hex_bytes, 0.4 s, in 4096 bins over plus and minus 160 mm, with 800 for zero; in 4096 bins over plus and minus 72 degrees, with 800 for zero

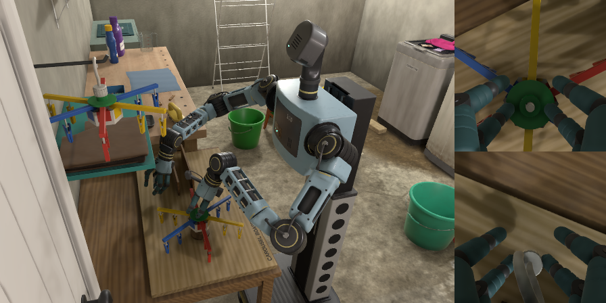R -283 895 1102, -34 90 -28, -64 0 77, 50, tips 19 -33 131, 19 33 131, -19 20 133, -19 -22 133. L -97 826 913, -42 90 6, 19 2 98, 45, tips 19 31 131, 19 -30 131, -19 -27 133, -19 25 133. Base. Camera 1750, 1 54 84, 100 -1 0

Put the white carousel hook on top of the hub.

97A2D148284A7FB77B8CA80080080080080080080080080080080080067855D68E8557C68CA8C78007DB80080081A8008008387FC8007C67F9800800800
